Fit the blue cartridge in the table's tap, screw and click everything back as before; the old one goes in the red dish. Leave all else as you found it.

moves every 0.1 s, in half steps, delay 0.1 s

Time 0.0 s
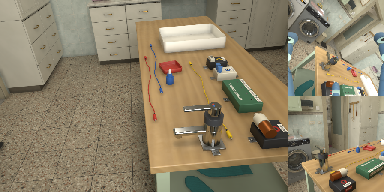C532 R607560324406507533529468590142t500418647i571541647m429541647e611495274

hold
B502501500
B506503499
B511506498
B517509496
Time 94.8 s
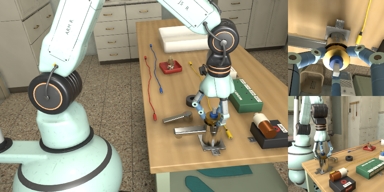C532 R544612396501600500590500456042t500472646i526514646m474515646e474500410

R500498498500602502500
R500498498498602500500
R498498498498600500500
R498498498500600500500
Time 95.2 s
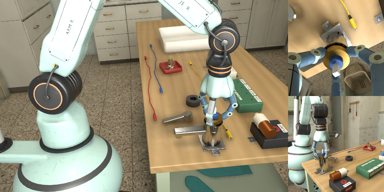C532 R544612396500600500525500403042t500472646i526514646m475515646e474500410

R498498498500600500500
R498498498500600500500
R498498498500602500500i461482475
R498498498500600502500
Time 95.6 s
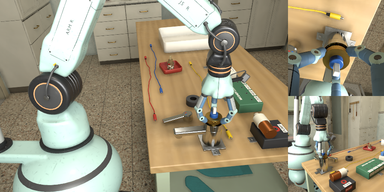C532 R544612396500600500450500413042t500472646i526513646m475515646e474500410

R498498498500596502500
R498498498498582500500
R498498498498562500500
R498498498500544500500
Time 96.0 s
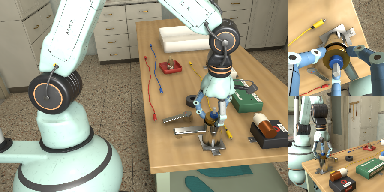C532 R544612396500600500412500453042t500472646i526514646m475515646e474500410

R498498498500530500500
R498498498500516500500i460484475m536477475
hold
hold
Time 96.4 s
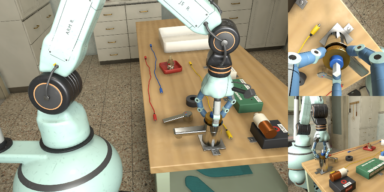C532 R545612396500600500404500470042t500472646i527513646m475516646e474500410

R498496498t500523490i467488483m529481484
R498490498t500508497i488496496m511493496
R498472498t500499500i501500500m499501500
R498450500500498500500
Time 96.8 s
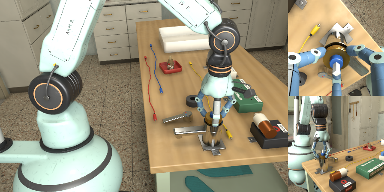C532 R545610396500600500404500470045t500470646i527513646m474517647e473500410

R496428510500490500500t500498500i502501500m499501500
R497426522500478502500t500487500i511507500m489506500
R499450542500460502500t500487500i510508500m488505500
R496484556500444500500
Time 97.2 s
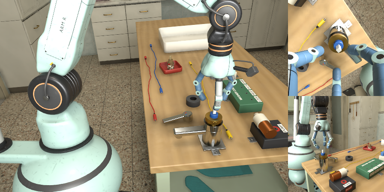C532 R544596403500600500414500449065t500459646i536519646m465521647e466497412

R496498564500436500500t500496501
R494500564502434500500i501502501
R494500562502436500500
R496500564502436500500
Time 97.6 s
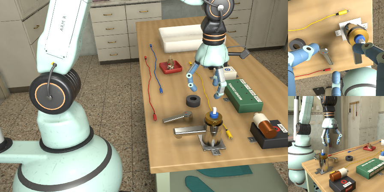C532 R542596417500600500449500414071t500457647i538522647m462522646e464496416

R496500562502436500500
R496500562500436500500
R494500562500438500500
R494500564502436502500
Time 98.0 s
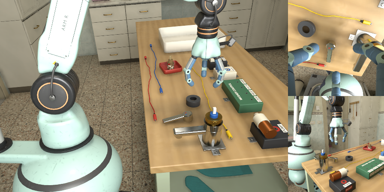C532 R541596431500600499496499400071t500457647i538522647m462522646e463497420

R496500562502436502500
R496502562502436500500
R496506562502436500500
R496514562500438500500
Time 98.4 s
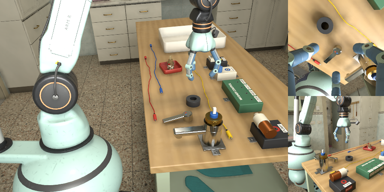C532 R540597445500600500544500410071t500457647i537522647m462522646e463498424

R496542556500442500500
R496568546502452500500
R497586526502472500500
R498590508
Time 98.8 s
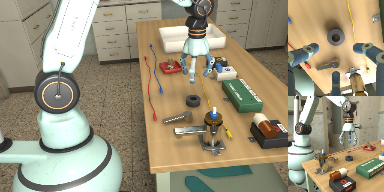C532 R539610453500600499567500426071t500457647i537522647m462522646e469502430

R500576500
R500552500
R498526500
hold
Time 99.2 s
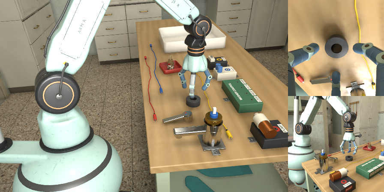C532 R539622453500600500568500426071t500457647i537522647m462522646e474506432

hold
hold
R504516500
R504532500
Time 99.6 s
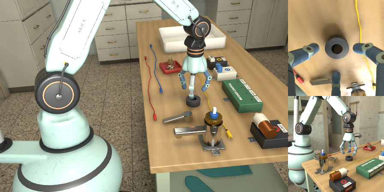C532 R540625453500600500567500426071t500457647i537522647m462522646e475507433

R504542500
R500542500t500506500i495497500m504497500
R500534500
R500524500t500506499m504498500
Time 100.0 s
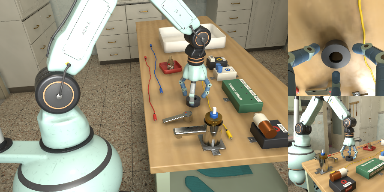C532 R540633453500600500568500426062t500462647i534520647m465520647e479511435

R500514500t500506499i495497499m504498500
R500508500t500505500i495497500m504498500
Rt500504500i495497500m504498500
Rt500499500i500499500m501500500
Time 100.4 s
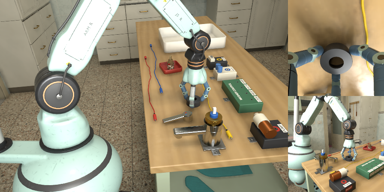C532 R540634453500600500568500426052t500467646i530517647m469518646e480511435

Rt500518494i477486490m523487491
Rt500536482i458475471m543475472
R500496500t500546470i448471452m552470453
R500480500m551471454
R500458500
R500432498500496500500t500542473m551470454
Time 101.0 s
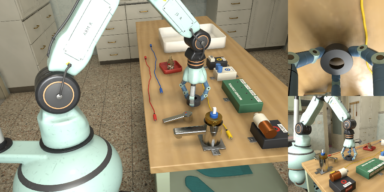C532 R540630453500600500567500426049t500470644i528518646m470518646e478509434

R500412500500494500500
R500404500500490500500
R500402498500488500500
R502402490500486500500
